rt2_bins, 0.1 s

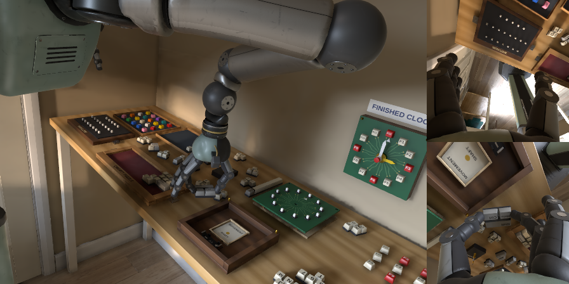R 303 -310 897, -2 2 -100, -64 77 3, 43, tips 0 -32 145, 23 78 145, 0 28 146, -23 78 145. L 476 320 1082, 0 0 -100, 0 -100 0, 126, tips 0 76 145, 23 -74 147, 0 -74 147, -23 -74 147. Base. Camera -318 -627 1317, 82 41 -39, 49 -86 12

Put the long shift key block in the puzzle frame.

0 127 140 128 128 128 109 198 128 128 128 128 128 128 128 128 128 128 128 128 128 128 128 128 128 128 0 128 128 128 128 128 128 128 128 128 128 128 128 128 128 128
